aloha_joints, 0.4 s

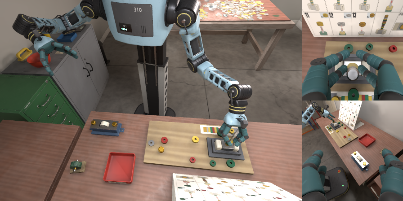R joints -15 61 30 126 -65 77 -129, 388 -236 383, 24 80 -55, 92 -37 -12, 112, tips 19 -66 131, 19 66 131, -19 66 131, -19 -66 131. L joints -12 14 45 105 -145 71 -116, 398 546 125, 60 14 -79, 22 -97 0, 11, tips 19 14 129, 19 -13 129, -19 -19 130, -19 19 131. Torso joints 818. Base. Camera 784 346 775, -59 -26 -76, -34 94 -6
[-0.206, 0.239, 0.785, 1.828, -2.530, 1.236, -2.032, 0.09, 0.019, 0.014, 0.129, 0.019, -0.013, 0.129, -0.019, -0.019, 0.130, -0.019, 0.019, 0.131, -0.261, 1.066, 0.516, 2.192, -1.128, 1.348, -2.248, 1.00, 0.019, -0.066, 0.131, 0.019, 0.066, 0.131, -0.019, 0.066, 0.131, -0.019, -0.066, 0.131, 0.818, 0.000, 0.000, 0.000]

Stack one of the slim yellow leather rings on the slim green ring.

[-0.209, 0.239, 0.786, 1.837, -2.531, 1.242, -2.027, 0.18, 0.019, 0.023, 0.131, 0.019, -0.022, 0.131, -0.019, -0.021, 0.131, -0.019, 0.021, 0.131, -0.262, 1.066, 0.516, 2.192, -1.128, 1.348, -2.248, 1.00, 0.019, -0.066, 0.131, 0.019, 0.066, 0.131, -0.019, 0.066, 0.131, -0.019, -0.066, 0.131, 0.818, 0.000, 0.000, 0.000]
